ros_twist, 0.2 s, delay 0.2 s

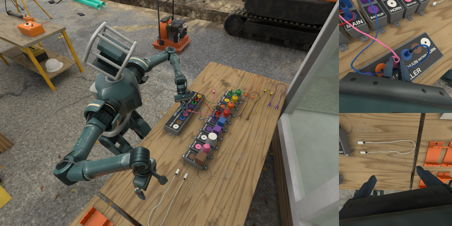R 399 -442 235, 0 0 -100, 0 -100 0, 110. L 404 140 71, 33 -54 -78, -85 -53 1, 14. Base. Camera 607 -685 988, -24 63 -74, 95 31 -4

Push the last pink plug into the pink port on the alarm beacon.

right_twist: {linear: {x: 0.000, y: 0.000, z: 0.000}, angular: {x: 0.00, y: 0.00, z: 0.00}}
right_gripper: {position: 0.110}
left_twist: {linear: {x: -0.004, y: 0.002, z: 0.025}, angular: {x: 0.00, y: 0.00, z: 0.00}}
left_gripper: {position: 0.000}
cmd_vel: {linear: {x: 0.000, y: 0.000}, angular: {z: 0.00}}
